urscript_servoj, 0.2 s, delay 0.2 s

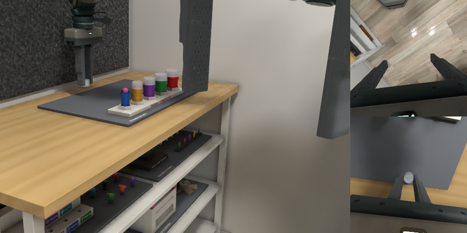R joints 100 35 111 65 71 70 149, 408 -836 61, 1 0 -100, 90 43 1, 27. L joints 102 20 -89 69 -81 98 -129, 716 114 266, 0 0 -100, 0 100 0, 128. Torso joints 649. Base. Camera 951 310 341, -60 -74 -30, -79 62 3
servoj([1.7420, 0.6154, 1.9367, 1.1322, 1.2433, 1.2185, 2.6031]) # right
rq_move(201) # right
servoj([1.7860, 0.3426, -1.5597, 1.2109, -1.4108, 1.7177, -2.2594]) # left
rq_move(0) # left
set_torso([0.649])
set_base([0.000, 0.000, 0.0000])

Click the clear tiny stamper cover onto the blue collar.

servoj([1.9147, 0.3472, 1.8711, 1.5955, 1.2375, 1.1666, 2.4433]) # right
rq_move(255) # right
servoj([1.7851, 0.3423, -1.5599, 1.2115, -1.4114, 1.7166, -2.2587]) # left
set_base([0.000, 0.000, 0.0003])
